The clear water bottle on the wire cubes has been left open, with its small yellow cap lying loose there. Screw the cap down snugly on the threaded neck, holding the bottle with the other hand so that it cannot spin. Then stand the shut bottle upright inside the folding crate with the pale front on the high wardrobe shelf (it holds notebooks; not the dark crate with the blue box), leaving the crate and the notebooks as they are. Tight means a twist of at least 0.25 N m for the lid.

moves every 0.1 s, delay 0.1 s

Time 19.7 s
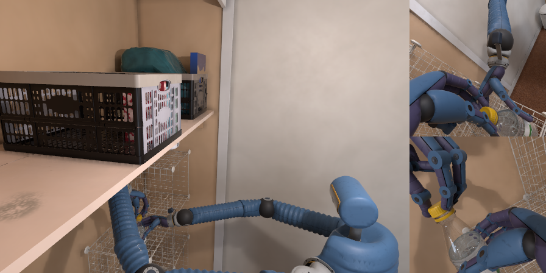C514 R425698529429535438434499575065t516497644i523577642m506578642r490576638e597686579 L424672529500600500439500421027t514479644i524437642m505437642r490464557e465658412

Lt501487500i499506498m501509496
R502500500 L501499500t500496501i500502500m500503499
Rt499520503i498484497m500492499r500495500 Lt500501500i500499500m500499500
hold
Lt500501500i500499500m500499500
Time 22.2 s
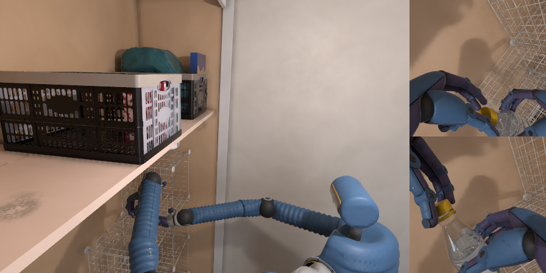C514 R425698529429535438434499575065t515498644i523577643m506577643r490576638e597686579 L425673529501600501594500465043t514487644i524430642m506430642r491468570e468653403

L501498502498449500500e498483542
L501498501498450500500e500480544
R502500499 L502497500498465501500
L502497499498485501500e501492515
hold
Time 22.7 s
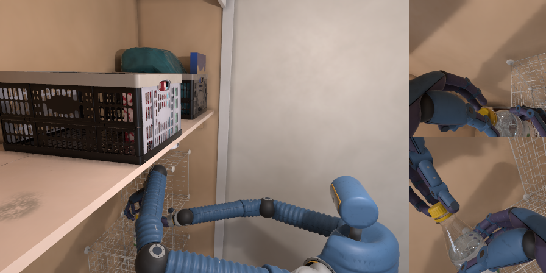C514 R425698530429534438434499575065t515498644i523577643m506578643r490576638e597686579 L425673530500600501589499546043t514487644i524430642m506430642r491468570e467644420

R502500498 L502497499
hold
L502498501t500497500i500503500m500503500
Lt500495500i500505500m500505500
Li500505500m500505500
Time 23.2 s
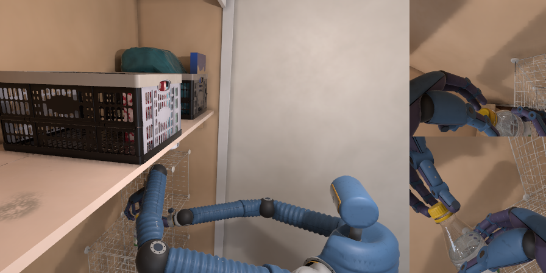C514 R425698529429535438434499575065t514498644i523577643m506578643r490576638e597686579 L425673530500600500587500549042t514487644i524430642m506430642r491468570e468642422

Lt500495500i500505500m500505500
Lt500501500i500505500m500505500
R502500500t501520502 Li500505500m500501500
Li500506500
Lt500496500i500502499m500502499
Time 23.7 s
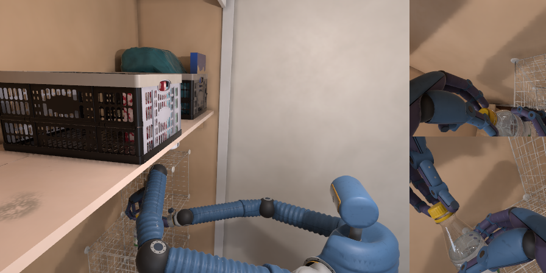C514 R425698529429535438434499575065t514498644i523577643m506578643r490576638e597686579 L425673530500600500587500549032t515484644i524438643m506436643r491468570e468642422

Lt501483501i499506498m500508497r500500498
Lt501477500i498508496m500510496r500500496
Li498509496m500510496
Lt501478500i498510496m500511496r500500496
Li498511496r500499496
